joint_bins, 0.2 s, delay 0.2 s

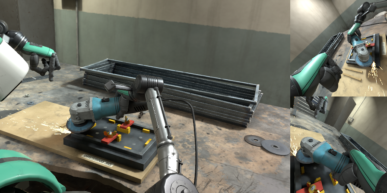R joints 93 25 -51 87 79 -63 -3, 651 41 118, 7 32 -95, 55 78 30, 21, tips 23 28 122, 20 71 124, 5 58 121, -12 64 120, -27 69 109. L joints 137 83 -88 111 107 -63 -4, 560 278 205, 19 -14 -97, -79 56 -24, 0, tips 21 -44 80, 18 -45 124, 6 -44 74, -10 -40 66, -23 -38 60. Torso joints 75. Base. Camera 6 -509 500, 77 53 -35, 59 -80 7

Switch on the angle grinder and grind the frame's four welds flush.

128 128 128 128 128 128 128 17 128 128 128 128 128 128 128 128 128 128 128 128 128 128 128 128 128 128 128 128 128 128 0 128 128 128 128 128 128 128 128 128 128 128 128 128 128 128 128 128 128 128
